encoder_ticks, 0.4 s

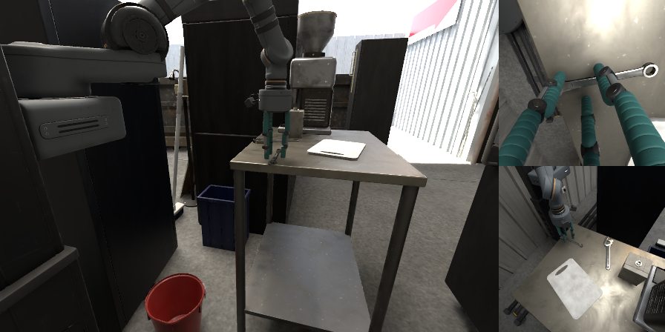R joints 45 -6 44 104 -10 37 13, 465 -347 898, 0 0 -100, 87 49 0, 49. Torso joints 811. Base. Camera -259 -456 1101, 92 24 -32, 26 -97 0
2561,1974,2544,3234,1935,2474,2193,49,811,0,0,2048

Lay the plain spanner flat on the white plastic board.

2558,1977,2562,3238,1944,2444,2208,46,811,0,0,2048
